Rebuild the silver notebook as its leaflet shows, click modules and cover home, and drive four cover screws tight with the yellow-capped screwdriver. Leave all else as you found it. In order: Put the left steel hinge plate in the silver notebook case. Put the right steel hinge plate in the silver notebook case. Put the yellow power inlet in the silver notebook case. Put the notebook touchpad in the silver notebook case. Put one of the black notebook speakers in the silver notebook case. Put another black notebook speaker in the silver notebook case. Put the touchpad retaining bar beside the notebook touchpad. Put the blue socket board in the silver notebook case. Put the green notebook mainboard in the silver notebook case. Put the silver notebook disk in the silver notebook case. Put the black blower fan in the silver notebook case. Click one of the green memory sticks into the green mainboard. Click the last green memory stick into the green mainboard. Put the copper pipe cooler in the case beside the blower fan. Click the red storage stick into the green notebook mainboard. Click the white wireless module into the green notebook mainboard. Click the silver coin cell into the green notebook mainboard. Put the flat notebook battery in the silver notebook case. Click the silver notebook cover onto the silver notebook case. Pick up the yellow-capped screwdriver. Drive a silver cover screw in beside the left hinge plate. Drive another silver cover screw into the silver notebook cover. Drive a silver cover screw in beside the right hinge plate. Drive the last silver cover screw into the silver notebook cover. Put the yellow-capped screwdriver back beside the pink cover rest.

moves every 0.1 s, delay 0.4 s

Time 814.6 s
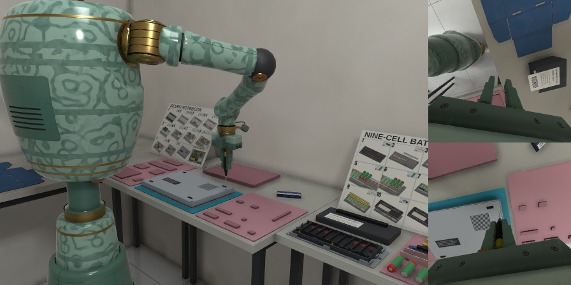C513 R511597568500600501591501459012e532502511 L340579616500600500475500597022e280492589

R500500500500500500500
hold
hold
hold
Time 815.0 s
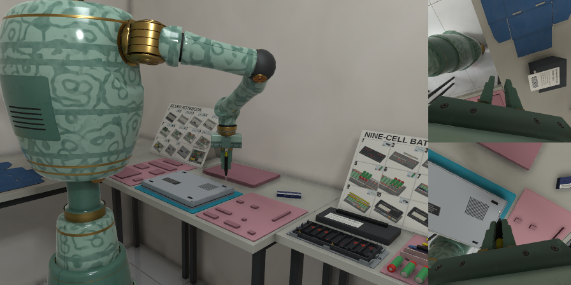C513 R511597568499600501600501490012e532502511 L340579616500600500475500597022e280492589

R500499499
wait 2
R500501500
R500503500500497499500
R500504500500487499500
R499504499500476500500e499499505
R499504499500470500500e500498502
